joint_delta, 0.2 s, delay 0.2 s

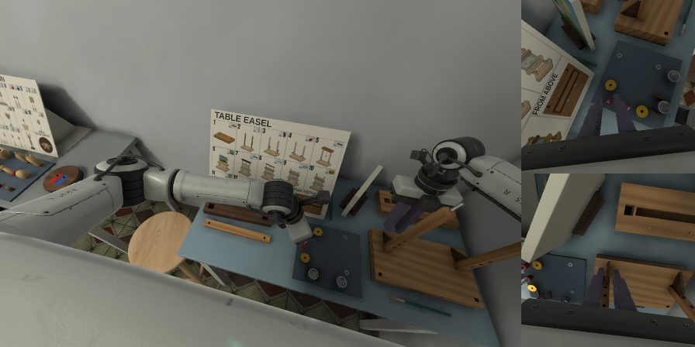R joints 58 46 -70 82 -105 93 34, 453 -298 806, -20 0 -98, -1 -100 0, 20. L joints 53 20 -88 101 -136 63 24, 401 -61 771, 21 -37 -91, -87 -49 0, 24. Torso joints 391. Base. Head 14 53. Camera 142 18 1352, 59 15 -80, 25 -97 0

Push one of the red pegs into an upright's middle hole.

L496499498495496495498476 B500500500
